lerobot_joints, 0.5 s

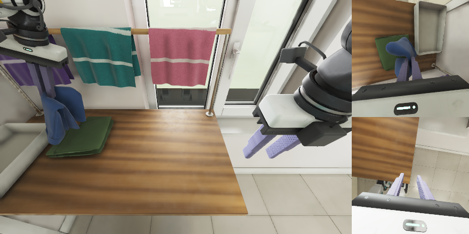R joints 121 57 -93 134 -71 93 -102, 333 -201 192, 17 0 -98, 0 -100 0, 46. L joints 123 41 -119 68 -84 103 -155, 534 428 227, -4 34 -94, -10 93 34, 9. Torso joints 271. Base. Head 0 42. Camera 154 0 467, 74 0 -67, 0 -100 0
{"right_j1.pos": 121.1, "right_j2.pos": 56.6, "right_j3.pos": -92.5, "right_j4.pos": 134.0, "right_j5.pos": -71.1, "right_j6.pos": 92.9, "right_j7.pos": -102.3, "right_grip.pos": 36, "left_j1.pos": 122.9, "left_j2.pos": 41.2, "left_j3.pos": -118.8, "left_j4.pos": 67.9, "left_j5.pos": -83.6, "left_j6.pos": 103.2, "left_j7.pos": -155.0, "left_grip.pos": 7, "t1.pos": 271.3, "forward.pos": 0.0, "left.pos": 0.0, "turn_left.pos": 0.0, "pan.pos": 0.0, "tilt.pos": 42.0}

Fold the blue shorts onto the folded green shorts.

{"right_j1.pos": 121.1, "right_j2.pos": 56.6, "right_j3.pos": -92.5, "right_j4.pos": 134.0, "right_j5.pos": -71.1, "right_j6.pos": 92.9, "right_j7.pos": -102.3, "right_grip.pos": 36, "left_j1.pos": 123.0, "left_j2.pos": 41.8, "left_j3.pos": -118.8, "left_j4.pos": 67.9, "left_j5.pos": -84.3, "left_j6.pos": 102.5, "left_j7.pos": -156.4, "left_grip.pos": 4, "t1.pos": 271.3, "forward.pos": -0.2, "left.pos": 0.0, "turn_left.pos": 0.0, "pan.pos": -0.1, "tilt.pos": 42.0}
